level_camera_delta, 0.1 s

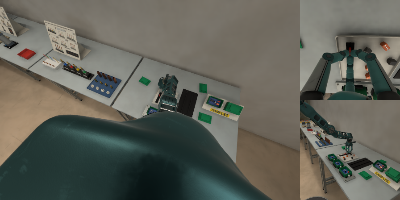R 112 824 499, -5 100 2, 59 4 -81, 3, tips 0 -11 152, 9 5 153, -8 4 151. Base. Camera 859, 0 90 43, 100 0 0

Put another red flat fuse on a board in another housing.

R500486500500500500497t500505498i494496497m502499499 B500500500
